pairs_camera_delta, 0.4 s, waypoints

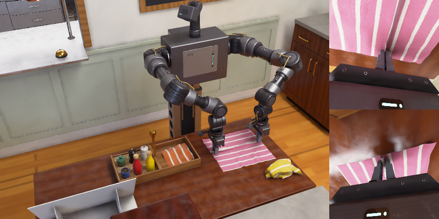R 275 226 1847, 5 82 58, -30 -54 79, 10. L 526 172 1905, 4 82 57, -30 -54 79, 2. Base. Camera 1272, -4 -82 -57

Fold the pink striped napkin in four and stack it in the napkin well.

R: position x=-2 y=-20 z=-13 rotation rx=-0.4 ry=+0.2 rz=+0.6 grip=-2 | L: position x=-1 y=-21 z=-14 rotation rx=+0.0 ry=+0.0 rz=+0.0 grip=+2 | base forward=+0 left=+0 turn_left=+0.0
